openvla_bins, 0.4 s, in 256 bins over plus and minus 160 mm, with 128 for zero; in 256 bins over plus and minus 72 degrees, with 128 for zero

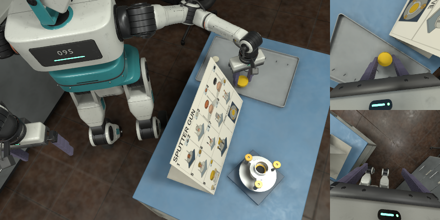R -349 129 844, 12 43 89, -99 13 6, 128. L 337 -129 1243, 12 44 89, -96 29 -2, 52. Base. Camera 1127, -12 -43 -89

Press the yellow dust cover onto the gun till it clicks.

128 128 128 128 128 128 255 129 93 57 126 121 114 84 128 128 128
